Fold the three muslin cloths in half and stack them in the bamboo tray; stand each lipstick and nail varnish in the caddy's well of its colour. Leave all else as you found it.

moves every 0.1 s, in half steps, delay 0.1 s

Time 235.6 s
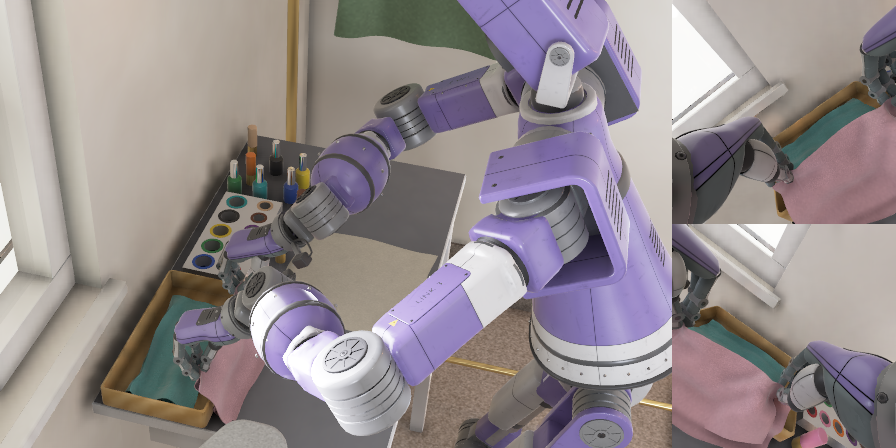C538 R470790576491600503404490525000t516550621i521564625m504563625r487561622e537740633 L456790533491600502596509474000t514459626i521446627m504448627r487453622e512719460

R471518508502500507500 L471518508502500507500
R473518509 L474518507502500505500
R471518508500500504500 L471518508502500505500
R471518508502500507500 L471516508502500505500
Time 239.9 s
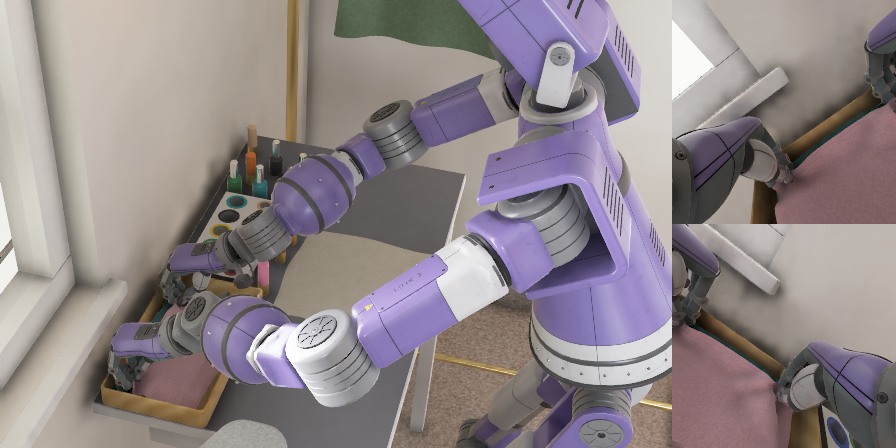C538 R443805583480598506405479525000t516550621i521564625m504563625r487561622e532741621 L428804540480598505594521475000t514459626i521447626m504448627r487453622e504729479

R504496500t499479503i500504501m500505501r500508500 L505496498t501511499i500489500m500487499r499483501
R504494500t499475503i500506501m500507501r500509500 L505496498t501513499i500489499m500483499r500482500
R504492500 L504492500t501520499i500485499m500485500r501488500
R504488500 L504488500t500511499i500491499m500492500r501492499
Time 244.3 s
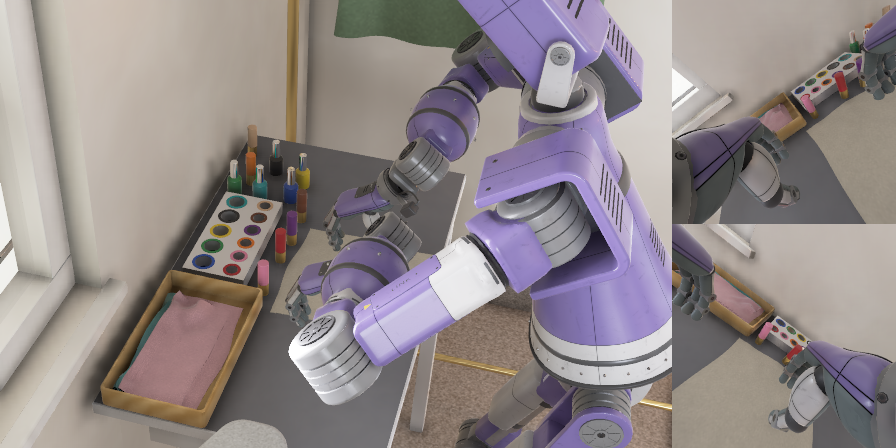C538 R516793608499600501403499526041t515519624i521575626m504575625r487576622e574731669 L503793564500600500597500474041t515481624i521425626m504425625r487424622e506735485

R527520559 L529520560e502526569
R526528557 L526526557e506526562
R521532546 L523532547e511526549
R517532539 L518532537
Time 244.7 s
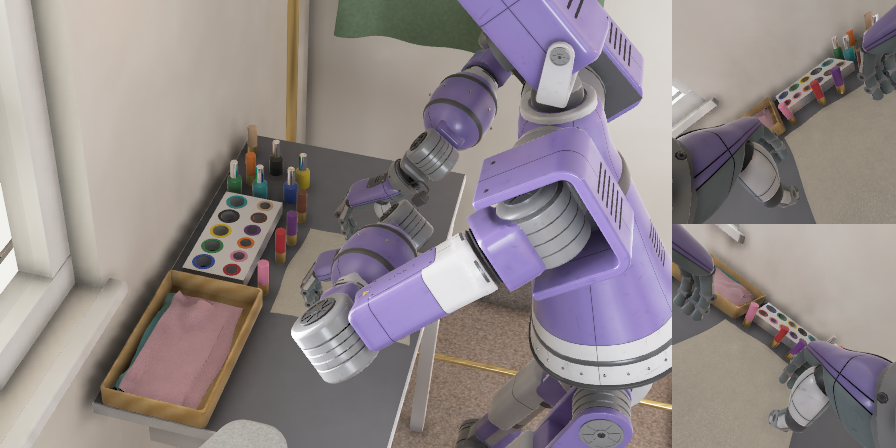C538 R523798622500600501403499526041t515519624i521575626m504575625r487576622e586724674 L509798578500600500597500474041t515481624i521425626m504425625r487424622e506742500

R511526528 L512526526
R507518520 L508518518
R505510510 L505510510
hold
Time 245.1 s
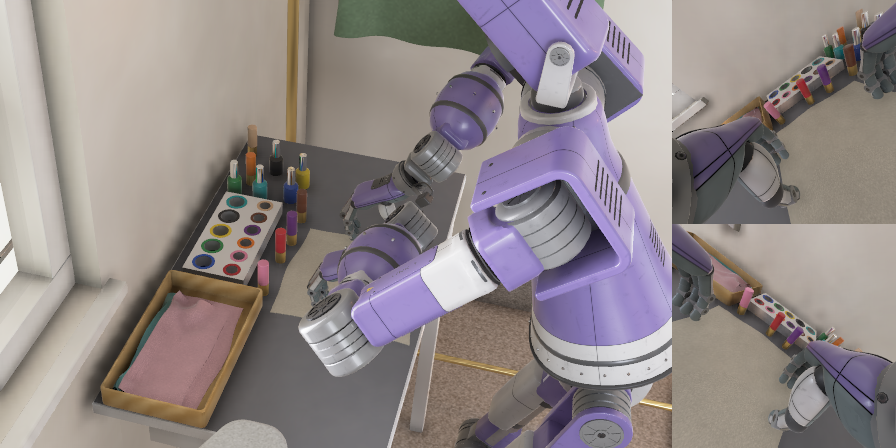C538 R525802627500600501403499526041t515519624i521575626m504575625r487576622e591722675 L512802583500600500597500474041t515481624i521425626m504425625r487424622e508746507

hold
hold
R498504499 L498504499
R498508499 L500510500
R498514499498500499500 L500516500
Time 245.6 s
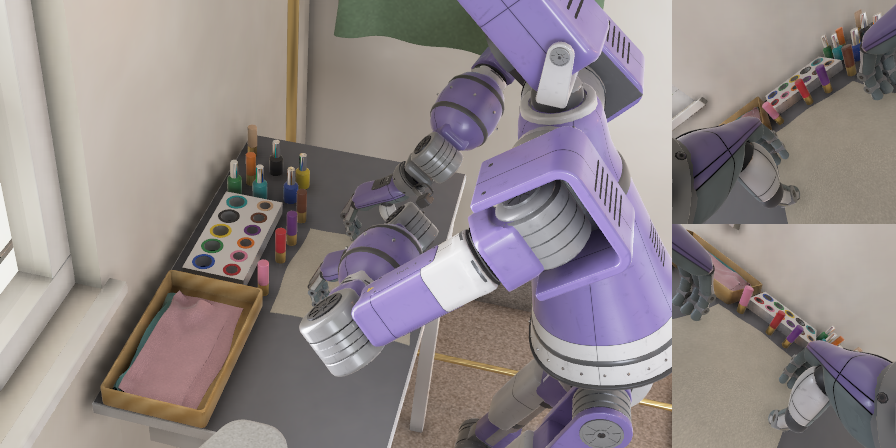C538 R525803628500600501403499526041t515519624i521575626m504575625r487576622e591722675 L512803584500600500597500474041t515481624i521425626m504425625r487424622e509746507

R500518500 L502520501501500498500
R500518500 L502520501
R500518500501498498500 L500518500
R500514500 L500512500
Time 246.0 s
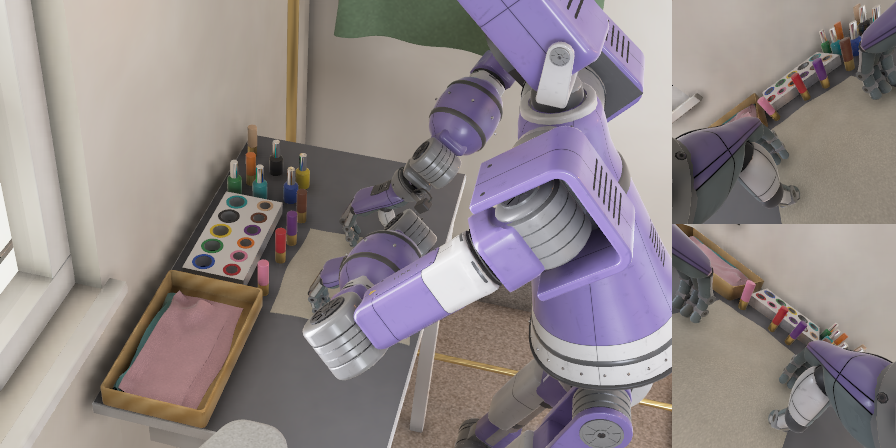C538 R525807628500600500403500526041t515519624i521575626m504575625r487576622e591724675 L512807584501600500597499474041t515481624i521425626m504425625r487424622e510747507

R500510500 L500510500
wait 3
R500502500 L500502500m500499500
L500504500
R500504500
hold
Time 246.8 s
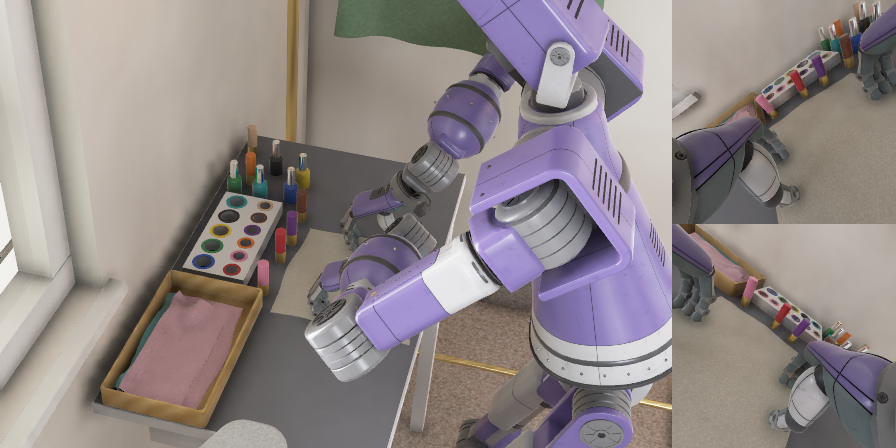C538 R525809628501600500403501525041t515519624i521575626m504575625r487576622e590725674 L512809584500600500597500474041t515481624i521425625m504425625r487424622e511748507

R500504500 Lm500499501
Ri501501500 L500504500
Rm501501500
hold
R500504500
R500504500498500499500i500502500 Lm500498501
hold
Rt500499500 Li500499500
Lm501498501
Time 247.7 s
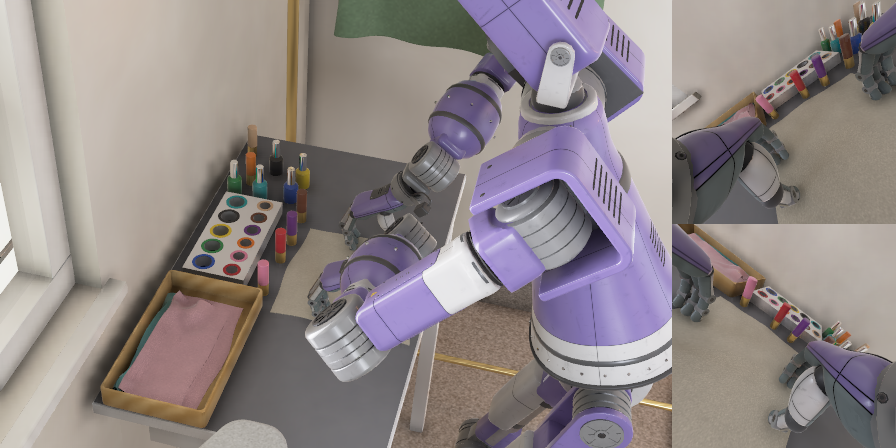C538 R525809628500600500403500525041t515519624i521575625m504575625r487576622e590725674 L512809584500600500597500474041t515481624i521425625m504425625r487424622e511748507

Rm500501501
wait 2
Rm499501501 Lt499500500m500497501
Rt500499501i500500501
Rm500502501
Ri500499500m500502501
Lt500501500
hold
L500506500500502500500
L500504500
Rt501498500
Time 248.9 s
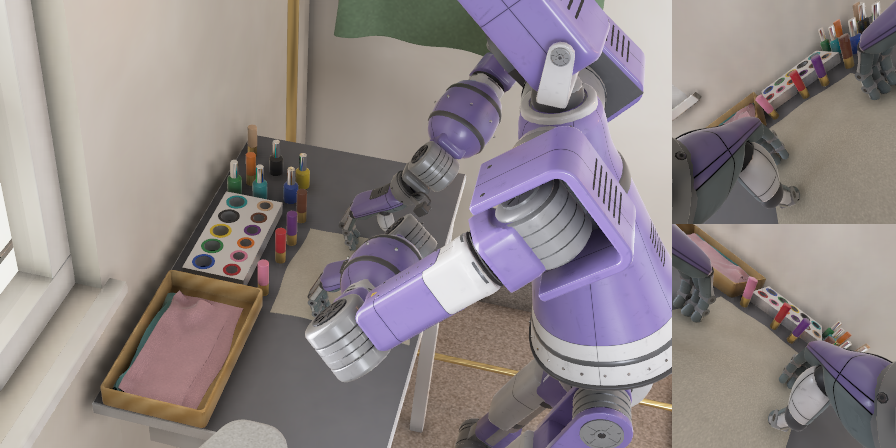C538 R525809628500600500403500525041t515519625i521575625m504575625r487576622e590725674 L512809584500600500597500474041t515482624i521425625m504425625r487424622e511748507

Rm500503501 Lm500497501
Rt501498499
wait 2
R500502500t500501500
hold
R500504500500500500500 Lt499501500m500496501
hold
